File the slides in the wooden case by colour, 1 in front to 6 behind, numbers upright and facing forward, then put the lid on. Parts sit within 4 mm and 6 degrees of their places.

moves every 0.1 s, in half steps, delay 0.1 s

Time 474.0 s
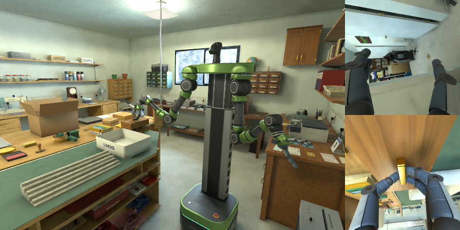C513 R408614702480591463582495443010t500486643i512513645m488513645e499605674 L666600463529531409491595529126t500575645i512426647m488426647e630617574

R504526501
R504522501
R502520501
R502518501
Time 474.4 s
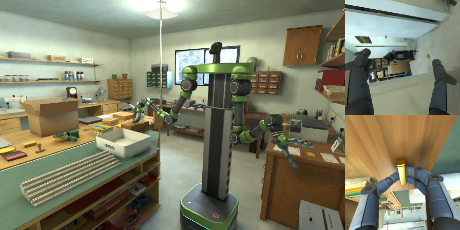C513 R408619702480591463582496443010t500486643i512513645m488513645e501606673 L666600463529531409491595529126t500575645i512426647m488426647e630617574

R502514501
hold
hold
hold
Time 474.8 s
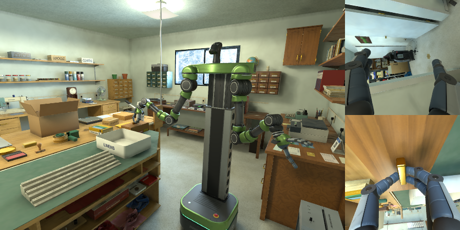C513 R408621702479591463582496443010t500486643i512513645m488513645e501606672 L666600462529531409491595529126t500575645i512426647m488426647e630617574

hold
R502498501
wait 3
Rt500515494i500484493m500485494
R502500501t500503499i500497499m500497499
Rt500499500i500501500m500501500
Rt500498500i500502500m500502500
R503502499t500497500i500503500m500503500
hold
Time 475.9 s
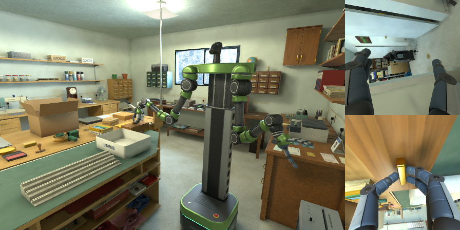C513 R408621702479591463582496443015t500483644i512515645m488516646e501606672 L666600462529531409491595529126t500575645i512426647m488426647e630617574

hold
hold
R502492501t500494500i500510501m500507500
R502478501t500491501i500516501m500510500
R506452500t500492501i500513501m500508500
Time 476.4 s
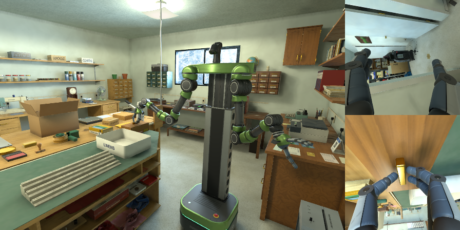C513 R408621701480591463582496443027t500478644i512522646m488522646e501606672 L666600462529531409491595529126t500575645i512426647m488426647e630617574

R514418496500500500500t500491501i500509501m500508501
R531396489m500506501
R558396479
R574412474
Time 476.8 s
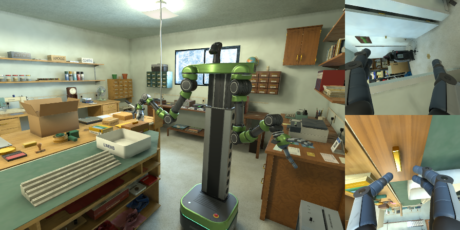C513 R413605700479591464582496443043t500470645i512530646m488529647e499604674 L666600463529531409491595529126t500575645i512426647m488426647e630617574

R570438475
R550460483
R529482491
R511492498
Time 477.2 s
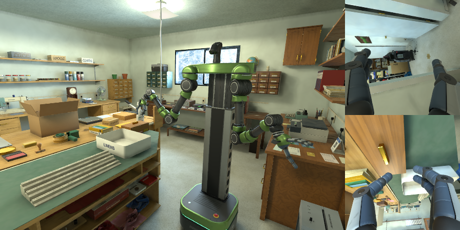C513 R422597696479591464582496443044t500469645i512530646m488530647e501605674 L666600462529531409491595529126t500575645i512426647m488426647e630617574

hold
hold
hold
hold
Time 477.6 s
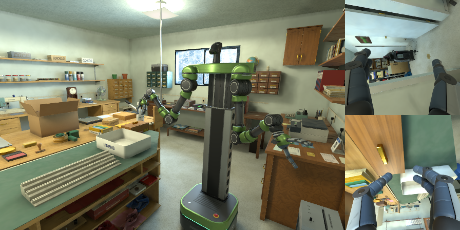C513 R422597696480591463582496443044t500469645i512530646m488530647e501605674 L666600462529531409491595529126t500575645i512426647m488426647e630617574

hold
hold
hold
hold
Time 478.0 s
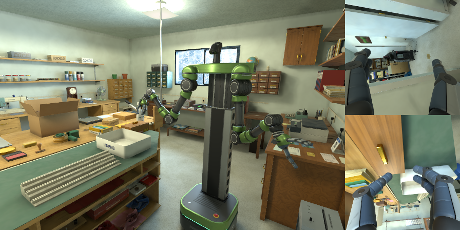C513 R422597696480591463582495443044t500469645i512530646m488530647e501605674 L666600462529531409491595529126t500575645i512426647m488426647e630617574

hold
hold
hold
hold
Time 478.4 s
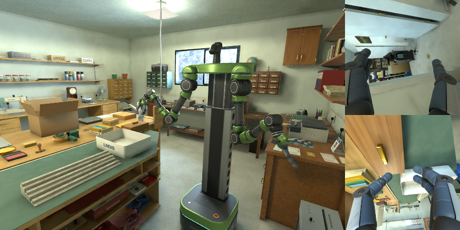C513 R422597696480591463582495443044t500469645i512530646m488530647e501605674 L666600462529531409491595529126t500575645i512426647m488426647e630617574

done
